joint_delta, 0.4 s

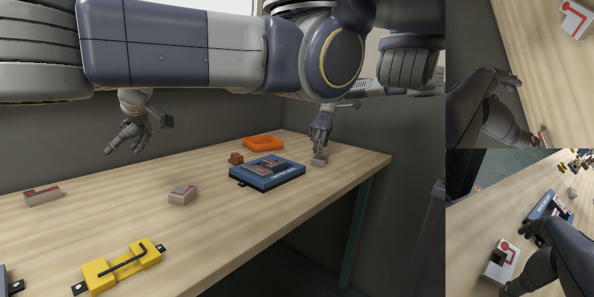R joints 84 80 -100 77 118 -91 -111, 351 -403 73, 0 0 -100, -23 97 0, 92, tips 15 -7 124, 24 100 125, 6 100 125, -10 40 66, -21 39 60. L joints 74 90 -96 108 67 -48 -32, 516 319 166, 43 48 -77, -50 83 24, 88, tips 15 5 125, 24 -99 125, 6 -98 125, -10 -40 66, -22 -39 59. Torso joints 587. Base. Camera -105 518 377, 72 -62 -32, -65 -76 2

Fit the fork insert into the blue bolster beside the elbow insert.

R497487494490489506492499t500500500i500500500m500500500r500500500l499500500 L500500500500500500500501t500501500i500500500m500500500r500500500l500500500
